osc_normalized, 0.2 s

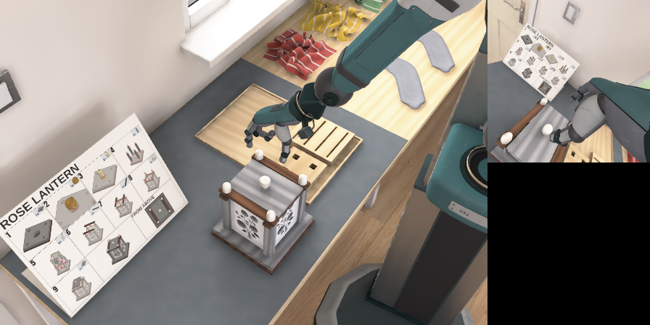R 166 -448 320, 18 -1 -98, -5 -100 0, 46, tips 15 5 124, 15 89 126, 6 43 74. Base. Camera 850 -122 1197, -55 -31 -77, -48 88 -1

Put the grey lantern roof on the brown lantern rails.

[-0.001, 0.001, 0.051, 0.000, 0.000, 0.000, 0.02, 0.000, 0.000, 0.000, 0.000, 0.000, 0.000, 0.000, 0.000, 0.000, 0.000, 0.000, 0.000]
